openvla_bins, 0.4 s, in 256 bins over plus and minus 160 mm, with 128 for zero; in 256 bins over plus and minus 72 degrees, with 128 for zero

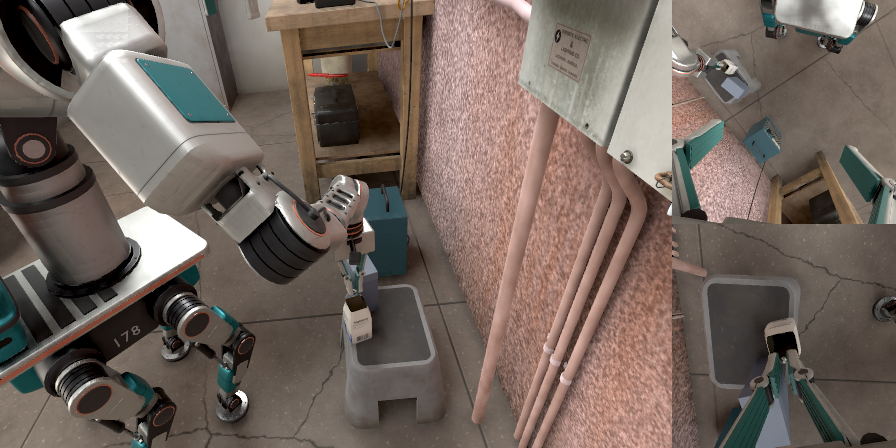R 45 154 1007, 8 80 59, -95 25 -20, 10. L -227 -453 886, 9 80 60, -74 -35 58, 144. Camera 1129, -9 -80 -59

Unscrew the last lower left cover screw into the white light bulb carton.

132 156 148 128 128 128 0 128 128 128 128 128 128 255
